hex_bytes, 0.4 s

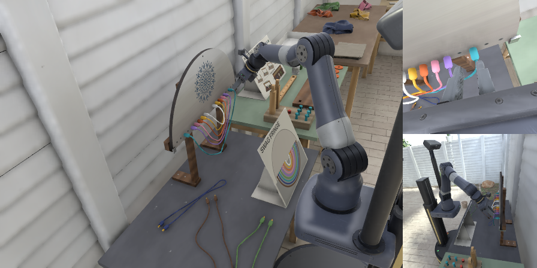R 95 673 1330, -53 79 30, 52 2 86, 23. Base. Camera 1040, -6 57 82, 99 10 0

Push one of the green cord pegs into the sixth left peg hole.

6B65C866C82D982AA6CAF800800800
